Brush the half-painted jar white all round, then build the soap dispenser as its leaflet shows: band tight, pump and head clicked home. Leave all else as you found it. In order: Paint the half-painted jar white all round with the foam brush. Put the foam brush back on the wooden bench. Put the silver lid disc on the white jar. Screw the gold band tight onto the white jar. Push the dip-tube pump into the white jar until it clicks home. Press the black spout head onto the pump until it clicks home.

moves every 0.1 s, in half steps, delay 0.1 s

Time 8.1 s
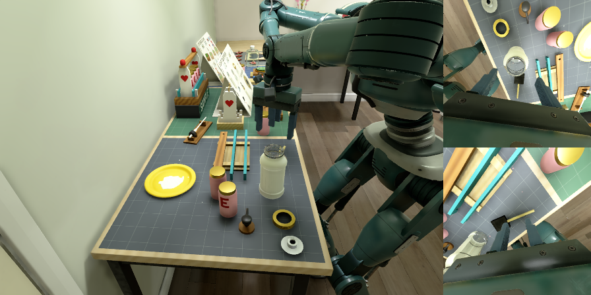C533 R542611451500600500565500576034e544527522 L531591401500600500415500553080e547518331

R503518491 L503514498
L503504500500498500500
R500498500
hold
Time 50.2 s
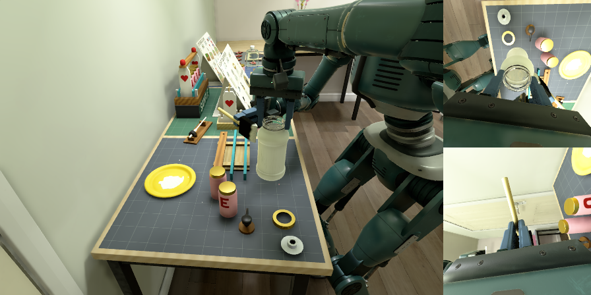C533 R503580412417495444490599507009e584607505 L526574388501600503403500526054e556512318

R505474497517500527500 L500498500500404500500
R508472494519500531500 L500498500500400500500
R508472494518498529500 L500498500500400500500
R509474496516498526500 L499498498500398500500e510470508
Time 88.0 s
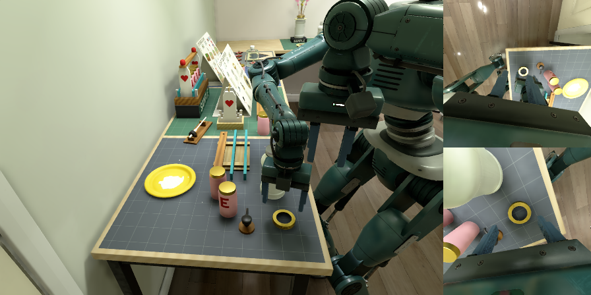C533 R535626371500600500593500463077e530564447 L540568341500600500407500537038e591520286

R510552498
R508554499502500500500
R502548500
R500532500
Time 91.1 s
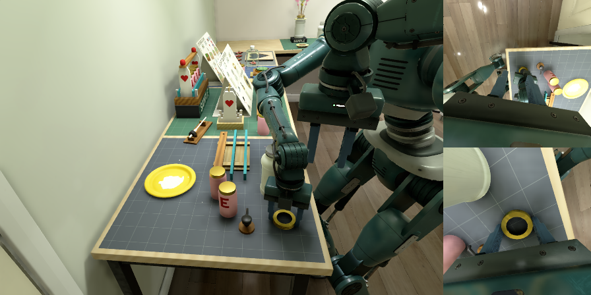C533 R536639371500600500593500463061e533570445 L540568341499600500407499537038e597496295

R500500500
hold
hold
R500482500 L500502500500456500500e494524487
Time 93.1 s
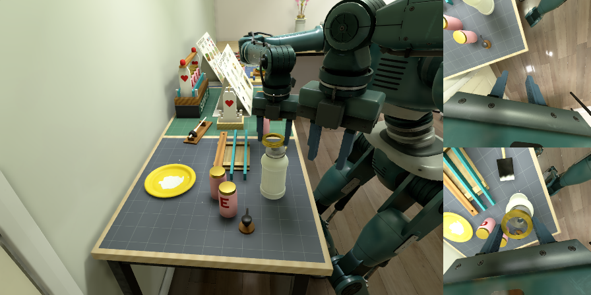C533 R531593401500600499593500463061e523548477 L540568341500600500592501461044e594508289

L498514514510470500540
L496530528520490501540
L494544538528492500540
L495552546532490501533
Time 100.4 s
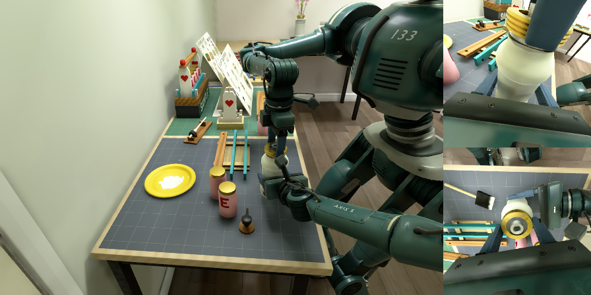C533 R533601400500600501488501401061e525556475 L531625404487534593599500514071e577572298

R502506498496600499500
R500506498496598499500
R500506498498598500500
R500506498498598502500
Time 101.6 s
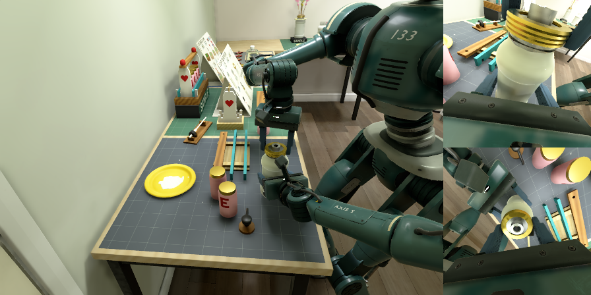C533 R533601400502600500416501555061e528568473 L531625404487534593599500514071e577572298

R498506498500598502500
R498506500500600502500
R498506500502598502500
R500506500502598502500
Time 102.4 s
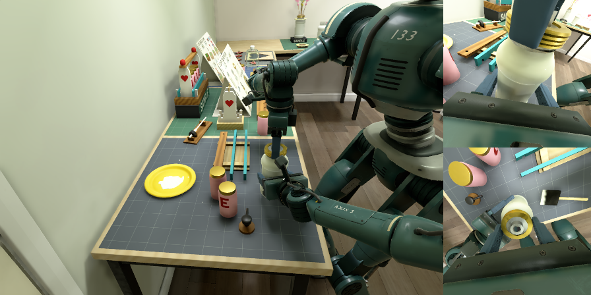C533 R533601400501600499548501588061e533578470 L531625404487534593599500514071e577572298

R500506502502598500500
R500506500502586500500
R500506500502552500500
hold
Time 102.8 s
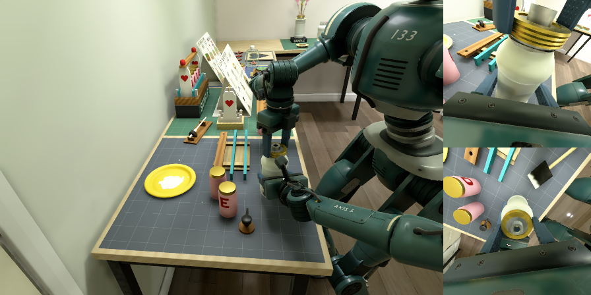C533 R533601400500600499588500548061e533578469 L531625404487534593599500514071e577572298

hold
R500504502502500500510e491482509
R500502500502494500509e484468514
R498498500500460500500e470436522
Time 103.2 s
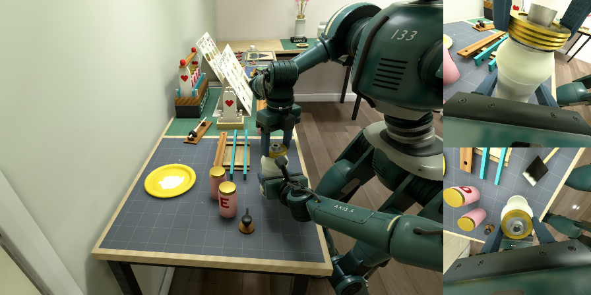C533 R533601400500600500588500547068e531575471 L531625404487534593599500514071e577572298

R498496498500422500500e461404529
R500496500500404500500e464390525
R500498500500400498500e478418513
R500498502500400498500
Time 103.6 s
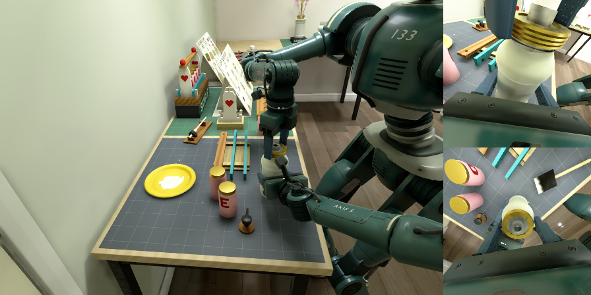C533 R533601400499600500551500586070e525556475 L531625404487534593599500514071e577572298

R500500500500400500500
R500500500500400500500
R500500500500406500500
R500500500500440500500
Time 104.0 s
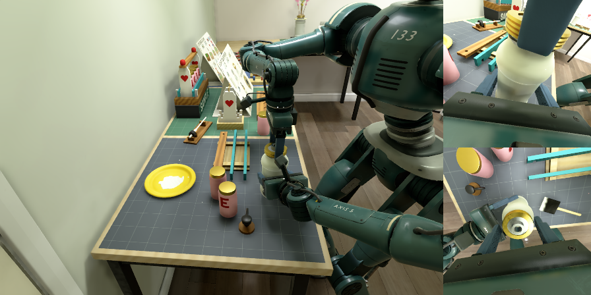C533 R533601400500600500482500598070e524554476 L531625404487534593599500514071e577572298

R500500500500476500500
hold
R500500500500500500460
R500500500500500500460
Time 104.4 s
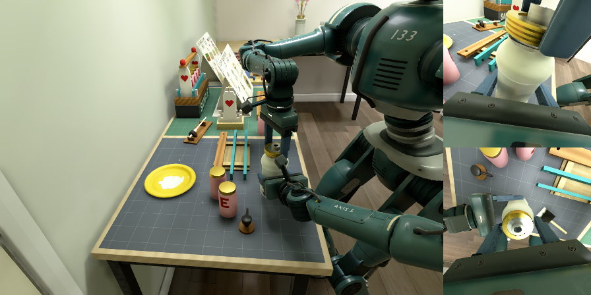C533 R533601400500600500464500593067e524554476 L531625404487534593599500514071e577572298

R500500500500500500460
R500500498500500500460
R500500498500500500490
R500500498500500500490
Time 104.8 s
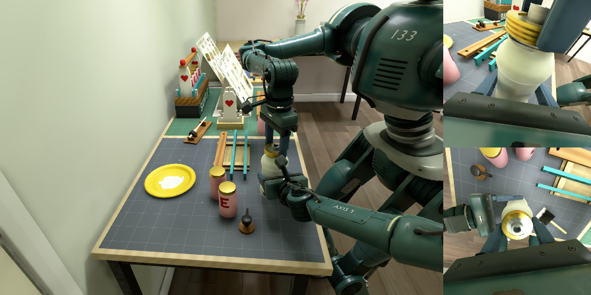C533 R533601400500600500464500593060e524553476 L531625404487534593599500514071e577572298

R500500500500500500490
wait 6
R500502498500514500500
R500504500500536500500
R500506500500554500500
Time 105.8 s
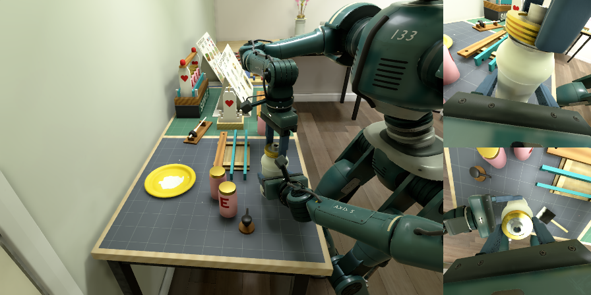C533 R533601400500600500475500597060e524554476 L531625404487534593599500514071e577572298

R500508500500560500500
R500508500500556500500
R500508500500548500500
R500506498500544500500
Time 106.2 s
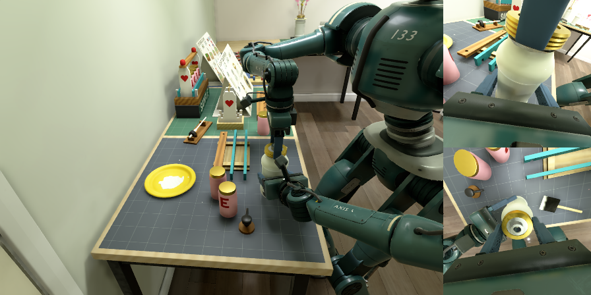C533 R533601400500600500517500599060e524556475 L531625404487534593599500514071e577572298

R500506498500542500500
R500506500500542500500
R500508500498542500500
R500508500498542500500
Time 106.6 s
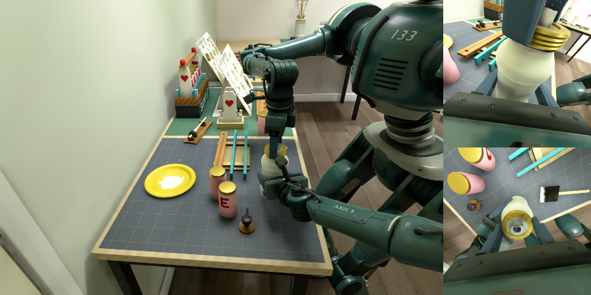C533 R533601400500600500542500591060e525557475 L531625404487534593599500514071e577572298

R500506498500542500500
R500506498500542500500
R500508500498544500500
R498500500500492500500 L498500500500498500500
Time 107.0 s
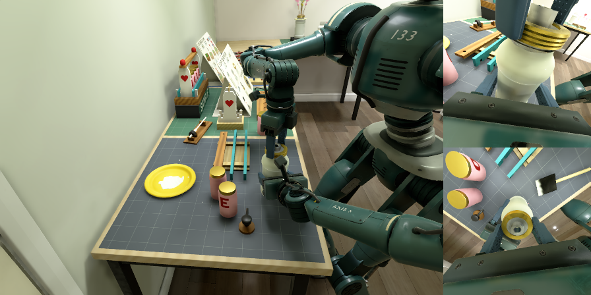C533 R533601400500600500564500577061e525559475 L532625404491534594600500510071e576572299

R498500500
hold
hold
hold
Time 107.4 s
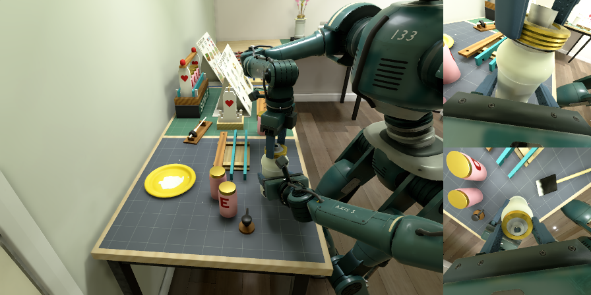C533 R533601400500600500557500582060e525559475 L531625404486534593599500515071e577572298

R502500500500504500500
R502500500500512500516 L502500500500506500529
R500500500500510500500
hold
hold
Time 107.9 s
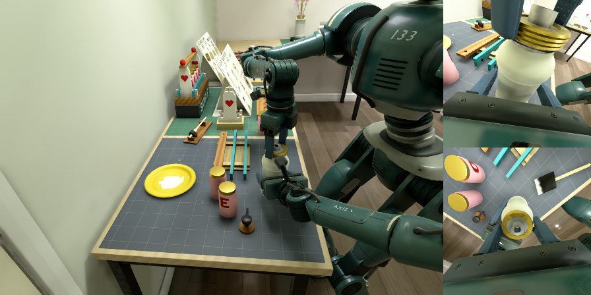C533 R533601400500600500562500578075e525559475 L531625404488534593599500512090e577572298

hold
hold
R500496500 L500500498
R500480500e494472499 L502496488
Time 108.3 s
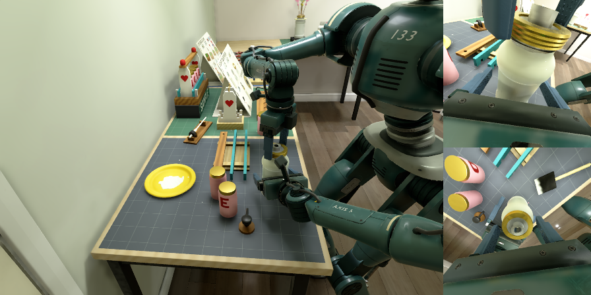C533 R533600400500600501562499579076e525559475 L531625403489534593599500512100e577572298

R498462502e490450502 L504490474
R485456516504492499500e492452513 L505482452
R473462532509482497471e495456519 L508478432
R458478550510474498500e499456536 L509478425492502501500
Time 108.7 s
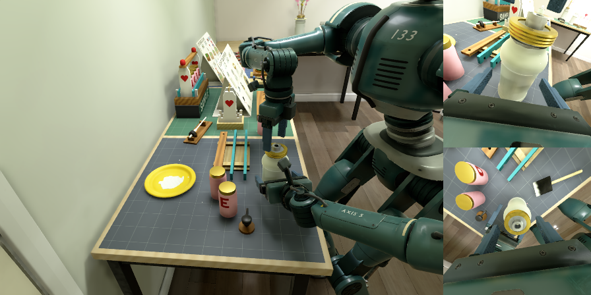C533 R529592405501600504555496583068e524549477 L533621392488535593599500512100e582568293

R448492563515468496500e501454545 L511482427482502501460
R443498568515466496500e504460541 L512486435471504502460
R443500568515464496500e505476533 L515492440465506503460
R443500568517464496500 L513494443463506503460
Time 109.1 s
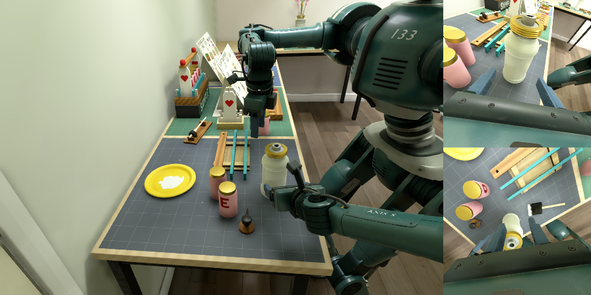C533 R518592418501599515532485594047e524542485 L536618379490553584600504509072e586554286

R441498568517464496500 L508494447461506502500
R441500568517464496500e508466527 L501498454461506502500e498460498
R443498568515464494500e508466526 L492498460461506502500e479444507
R444496566515464494500e507472521 L480500469462508500500e463446517
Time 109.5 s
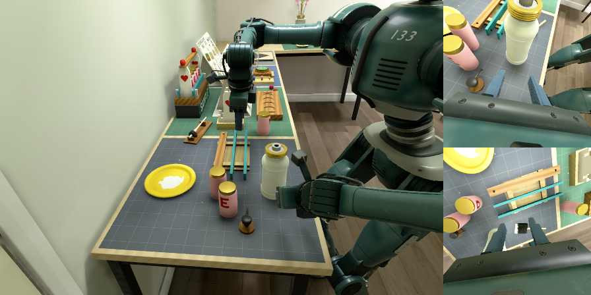C533 R506591432500597526507474596047e526537491 L535617369493574567600507503046e586542285

R444498566515466492500e508472517 L469500479460508500500e450454525
R444500566516466490500e506476513 L459506488460508500500e438466537
R444498566516466488500e504486511 L453504493462508500500e428460550
R443498568518466489500e503492509 L446504498462508498500e424466559
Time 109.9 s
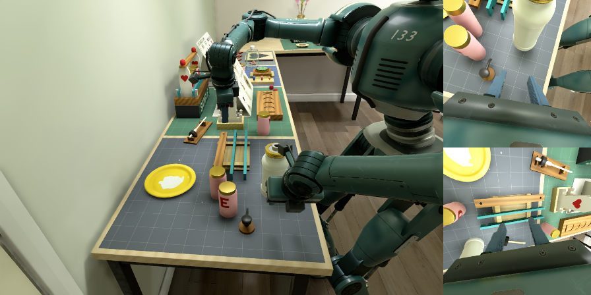C533 R493591446499593536481464591047e527532494 L526618367496590543600506495046e573533293

R443500568518466489500e503494507 L445504502462508498500e431482558
R444500566516466488500 L443504504462508500500e434486563
R444500564516466486500 L445504502462508500500
R446508565516468486500 L445502502462508498500
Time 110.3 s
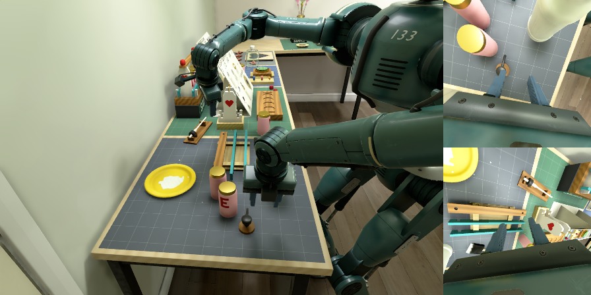C533 R481591460498588547457457579047e528532495 L515619367499599517599503488046e559529306

R448516561516468486500 L449502500466508499500
R453526556517468484500 L462500500474506500500
R456534552519468483500 L476500500484504500500
R460546549519468483500 L488498500492502501500
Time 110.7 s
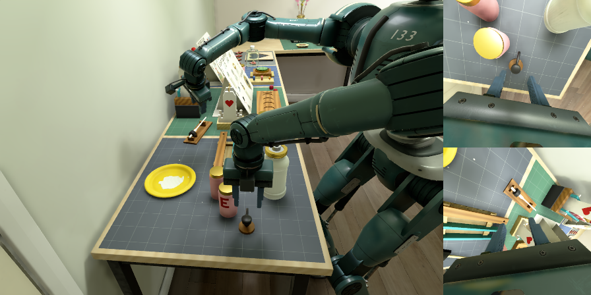C533 R472596470496583555438455564047e527534493 L508619367500600501599500484046e551527318

R463554545517470482500
R465558543517470480500
R465562541517470480500
R466562539517472480500
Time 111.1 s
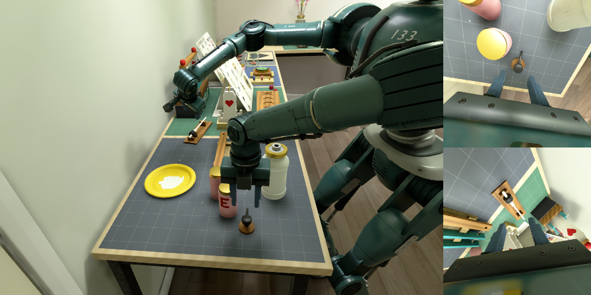C533 R465608479495577564420458544047e525542488 L507619367500600500599500484046e551527319

R468556536515476482500
R478542527512480488500
R485526516507486493500
R493512509505494497500
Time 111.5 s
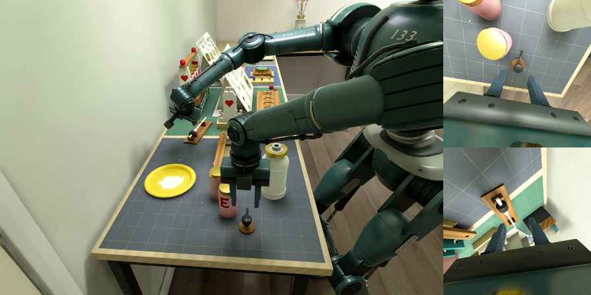C533 R460618485493572569411464528047e524549483 L507619367500600500599500484046e551527319

hold
R500500500500500500500
hold
hold
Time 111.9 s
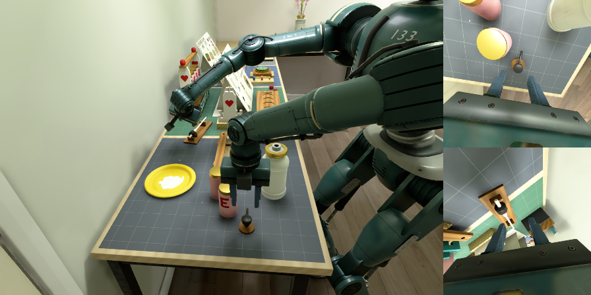C533 R459618486493571570411464527047e524550482 L508619367500600500599500484046e551527319

hold
R504510499500500500490 L502512498498500500492
R508524499500502500500 L502526498
R512542500500504500500 L504542499496498499500
R514554500500504500500 L503552496496496501500
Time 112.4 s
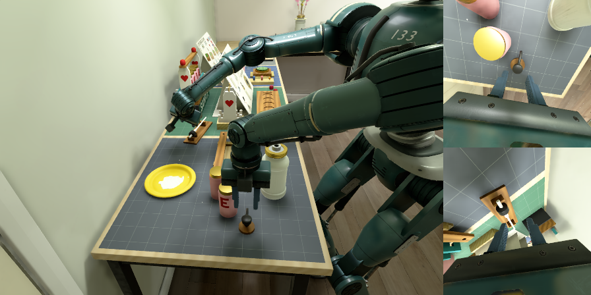C533 R460621486493571570411464528037e525552481 L508622367500600499599500484038e549529320

R510558501 L502556498e493536505
R504552501 L500550500e496544499
R500536500 L500534500e498538498
R500522500 L500520500e500520498
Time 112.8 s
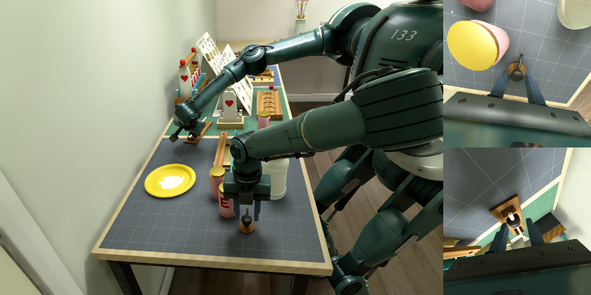C533 R462633486495571570411464530037e526559477 L508633367500600497599500486038e548537321

Le500506500
R500502500
R500500500500500500463 L500500500500500500462
hold
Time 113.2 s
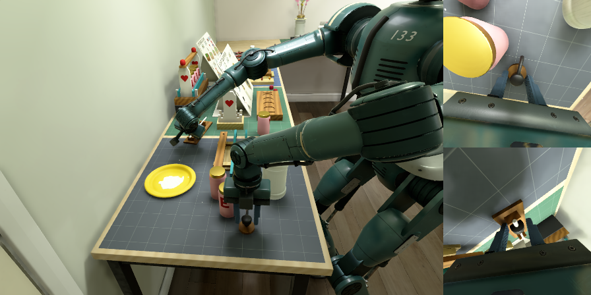C533 R462634486494571570411464530037e526560477 L508634367500600497599500486038e548538321

hold
hold
hold
hold
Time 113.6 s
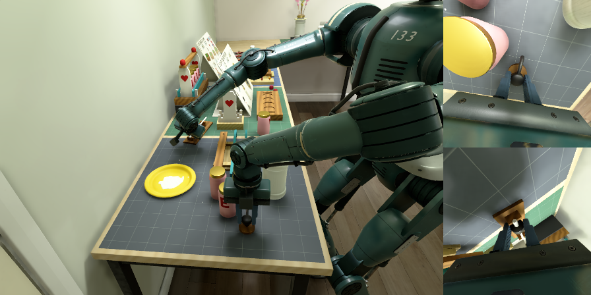C533 R462634486494571570411464530026e526560477 L508635367500600497599500486026e548538321

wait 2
R500484500 L500486500
R502466498498500500500 L502470500
R507444483490498499500 L512450502
R511430465482496497500e495436546 L523436506
R516420446473494494500e501430549 L539424510
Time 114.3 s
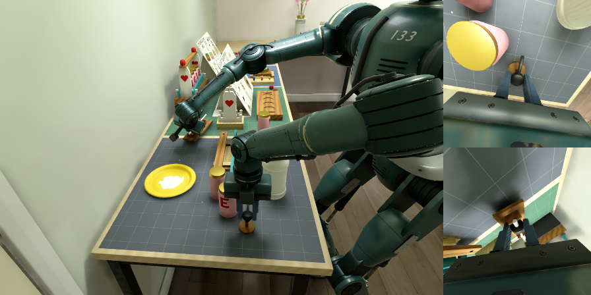C533 R463624482494576565411467530026e525551484 L511625368499600497599500486026e550532318

R522418437467492493500e503436547 L553420512502498498500
R525418431465492493500e508442544 L559420513
R525416429465490493500 L558420515
R525416429465490493500 L554424514
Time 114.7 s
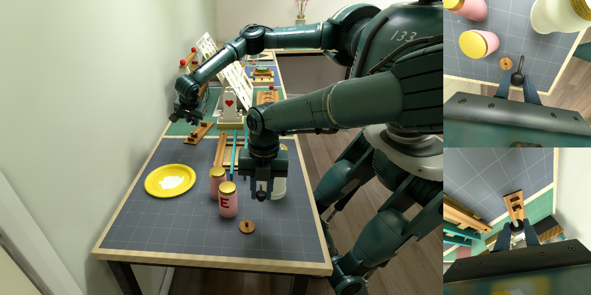C533 R468607469494589545407479531026e526539493 L522608370499600498599500486026e556521313

R525416429465490493500 L549432513
R523416429464490495500 L537452510500498498500e517466492
R523414429464490495500 L523470506
R523416431464490497500 L510486501
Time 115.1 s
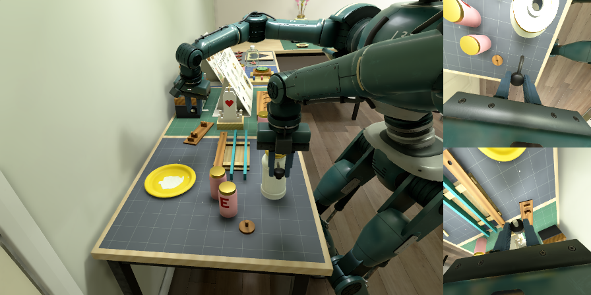C533 R473591456495597524405489528026e528532498 L529598372500600499599500487026e560514311

R523414429464490497500 L502496500
R523414429466490499500
R525412429466488499500e506474503
R528418431464488499500e504478503
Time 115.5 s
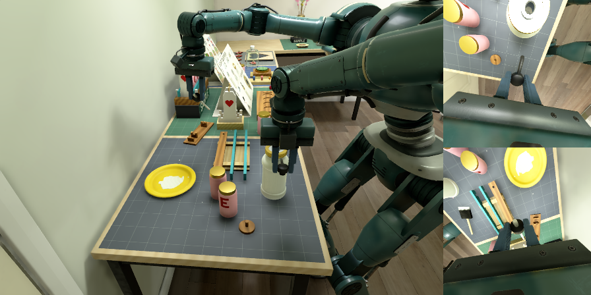C533 R479570439497600495402498521026e530527499 L530597373500600499599500487026e560514311

R534424432464490499500e505486507
R547438432464490499500e508496515
R558452434465490501500
R574468438465490503500
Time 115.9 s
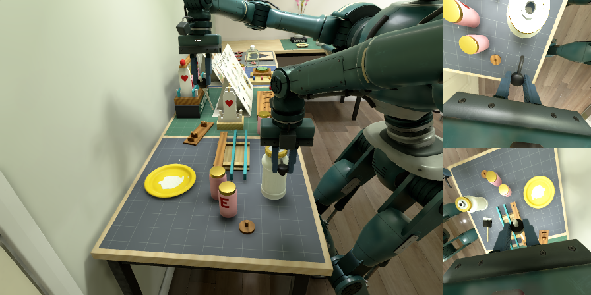C533 R487558427498596473401503515026e531526502 L530597373500600499599500487026e560514311

R586482440465490503500
R594492441463490503500
R598496442463490503500
R600496442463490503500e519524535
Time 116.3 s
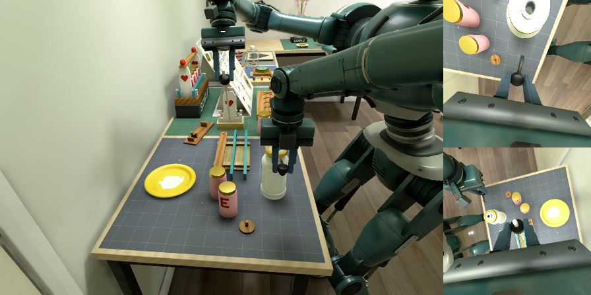C533 R507554413499585447400503506026e535531510 L530597373500600499599500487026e560514311

R600494442465488503500
R593494445467490503500
R586496450469490503500
R568496464475492502500
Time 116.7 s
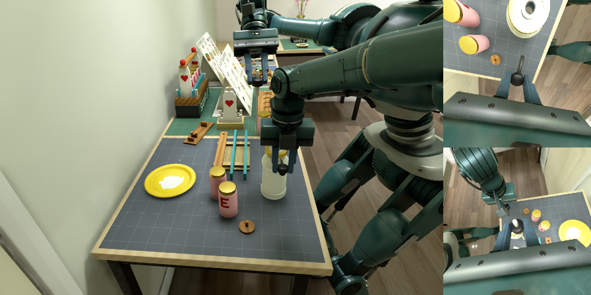C533 R527553402501570428400501499026e537536514 L530597373500600499599500487026e560514311

R542496478484496502500
R520500489492498501500
hold
hold
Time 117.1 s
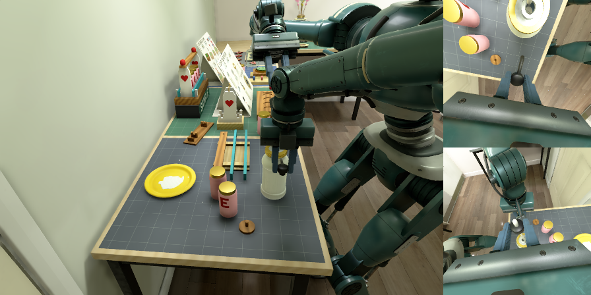C533 R533553399503564423400500497026e537537515 L530597373500600499599500487026e560514311

hold
hold
R502504500
R506510501502500500500
R506512501
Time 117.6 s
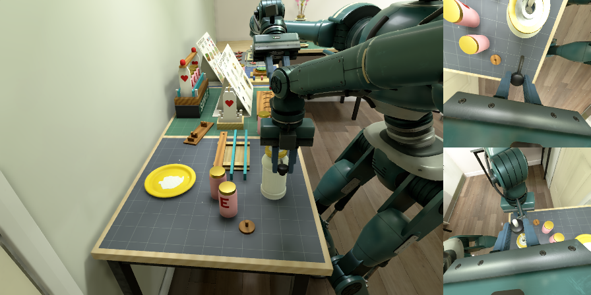C533 R534554399502565424400500497026e537538515 L530597373500600499599500487026e560514311

R504512501502500500500
hold
hold
hold
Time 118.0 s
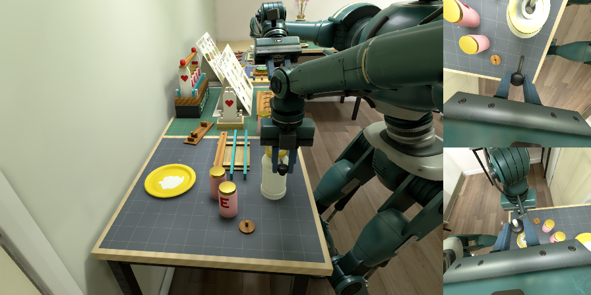C533 R534555399502565424400500497026e537538515 L530597373500600499599500487026e560514311

R500502500
R500506500
R500510500
R500512502
R500512502
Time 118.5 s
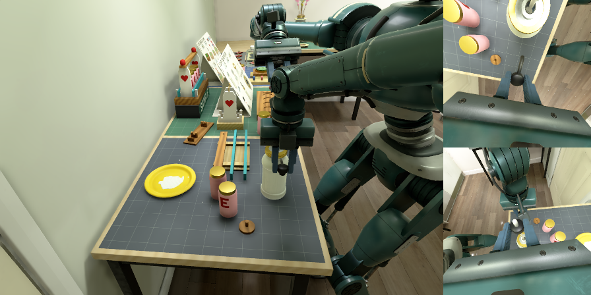C533 R534557400502565424400500496026e538539515 L530597373500600499599500487026e560514311

R500510500
R500508500
hold
hold
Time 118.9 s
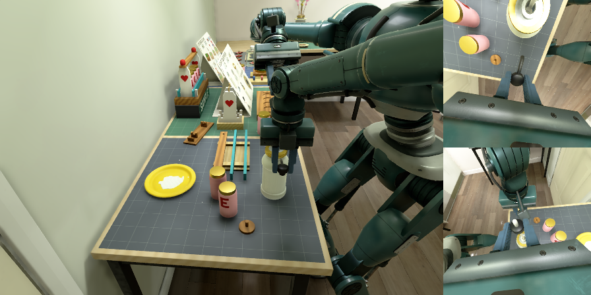C533 R534558400502565424400500496026e538540516 L530597373500600499599500487026e560514311

hold
R500510500e502496500
R500524500
R500546500
R502566500
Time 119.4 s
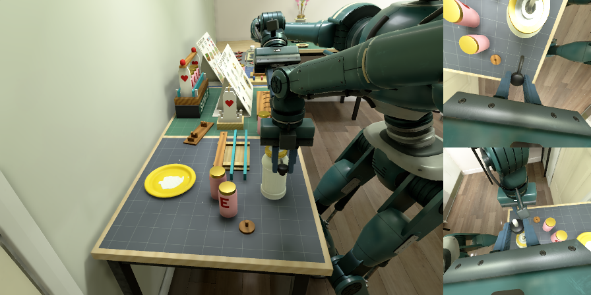C533 R534565400502565424400500497026e538541516 L530597373500600499599500487026e560514311

R502580500
R502582500
R500576500
R500566500
